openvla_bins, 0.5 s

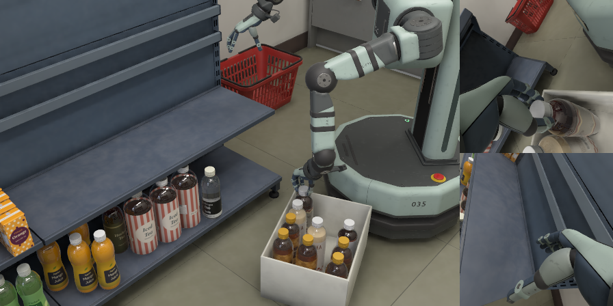R 51 -348 1789, 4 85 52, -100 3 1, 81, tips 13 -10 103, 18 89 104, 3 90 105, -11 90 102. L 252 123 1809, 3 83 56, 47 49 -74, 27, tips 13 -17 104, 17 -56 105, 3 -58 106, -10 -51 102. Camera 1350, -3 -83 -56

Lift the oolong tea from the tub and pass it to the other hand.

139 154 118 66 128 124 255 128 128 128 128 128 128 128 128 128 128 128 128 126 56 80 128 128 128 36 128 122 125 128 131 127 128 130 127 128 128 128
